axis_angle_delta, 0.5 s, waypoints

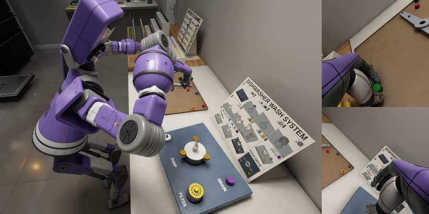R 421 -239 332, 0 0 -100, 100 0 0, 39, tips 15 20 125, 24 74 126, 6 74 126, -10 40 66. L 607 435 19, 0 0 -100, -93 36 0, 20, tips 15 -29 124, 23 -64 125, 6 -64 125, -10 -41 66. Base. Camera 119 -735 730, 30 68 -66, 91 -41 -1

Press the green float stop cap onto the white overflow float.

right gripper: 4.0; thumb: 0.0 0.0 0.0; index: 0.0 0.0 0.0; ring: 0.0 0.0 0.0
left position: 0.0 0.0 0.0; gripper: 0.0; thumb: 0.1 -0.8 -0.1; index: 0.0 0.7 0.0; middle: 0.0 0.6 0.0; ring: 0.0 0.0 -0.1
base: 0.0 0.0 0.0
